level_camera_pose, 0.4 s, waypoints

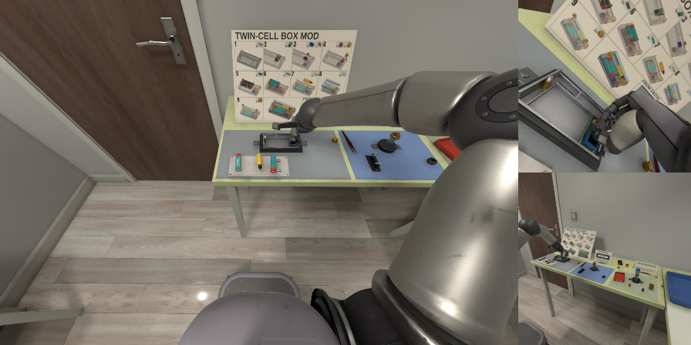R 119 432 460, -6 100 2, 11 -1 99, 0, tips 14 33 90, 16 45 92, 5 37 53, -8 36 47. Base. Camera 456, 0 81 58, 100 0 0
R530608365494600502511499599000t500500500i500500500m500500500r500500500 B500500500

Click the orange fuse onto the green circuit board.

R530608365494600501511500599000t505523482i505479481
